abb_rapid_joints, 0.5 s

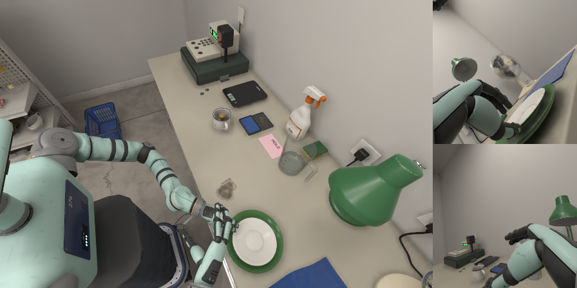R joints 26 55 13 134 106 -57 67, 400 -159 310, 3 93 -38, 89 14 43, 81, tips 13 -10 103, 18 89 104, 3 90 105. L joints 50 17 -59 102 -3 -45 70, 485 -152 54, 51 -51 -69, -49 49 -72, 26, tips 12 -17 105, 18 -55 105, 3 -56 105. Torso joints 253. Camera 395 -272 757, 21 54 -82, 92 -39 -2
T_ROB_R: MoveAbsJ [26.3,55.0,13.0,134.2,106.0,-56.7,67.3], vmax, fine, tool0;
T_ROB_R: g_MoveTo 80.6;
T_ROB_R: Set_thumb [12.6,-10.3,103.3];
T_ROB_R: Set_index [17.8,89.0,104.3];
T_ROB_R: Set_middle [3.4,89.6,105.3];
T_ROB_L: MoveAbsJ [49.5,17.0,-58.9,101.6,-2.8,-44.5,70.5], vmax, fine, tool0;
T_ROB_L: g_MoveTo 26.3;
T_ROB_L: Set_thumb [12.3,-16.6,105.0];
T_ROB_L: Set_index [18.2,-55.3,104.8];
T_ROB_L: Set_middle [3.4,-55.7,105.2];
Set_torso [252.8];

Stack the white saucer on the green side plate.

T_ROB_R: MoveAbsJ [26.1,55.0,13.0,134.2,106.1,-56.8,67.1], vmax, fine, tool0;
T_ROB_L: MoveAbsJ [52.4,21.9,-55.0,116.4,6.9,-56.0,70.8], vmax, fine, tool0;
T_ROB_L: g_MoveTo 20.4;
T_ROB_L: Set_thumb [12.3,-21.8,105.0];
T_ROB_L: Set_middle [3.4,-55.1,105.2];
